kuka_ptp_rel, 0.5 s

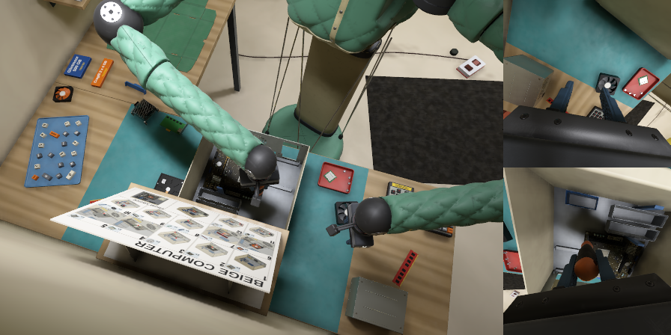R joints 83 16 -105 103 79 -75 45, 649 124 183, -1 0 -100, 69 -73 -1, 32. L joints 89 73 -111 120 78 -71 -4, 607 423 203, 0 0 -100, -80 -60 0, 50. Torso joints 907. Base. Camera 901 297 1138, -28 -23 -93, -60 80 -1

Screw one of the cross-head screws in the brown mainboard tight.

R: PTP_REL {A1 -3.35, A2 0.65, A3 3.81, A4 -0.09, A5 -2.50, A6 -2.92, A7 57.12}
R: GRIP(0.5)
